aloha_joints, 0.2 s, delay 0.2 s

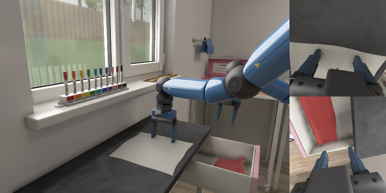R joints -15 -9 124 -2 -109 -76, 374 -144 862, 10 0 -100, 100 0 10, 53. L joints -21 35 52 0 -87 -69, 595 22 794, 0 0 -100, -100 0 0, 85. Torso joints 686. Base. Camera 260 771 1163, 48 -84 -23, -87 -50 0
[-0.361, 0.605, 0.907, -0.003, -1.514, -1.208, 0.90, -0.257, -0.162, 2.162, -0.027, -1.904, -1.325, 0.57, 0.686, 0.000, 0.000, 0.000]

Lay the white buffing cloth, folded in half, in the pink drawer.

[-0.343, 0.572, 1.037, -0.003, -1.610, -1.226, 0.87, -0.264, -0.041, 2.037, -0.023, -1.912, -1.307, 0.57, 0.686, 0.000, 0.000, 0.000]
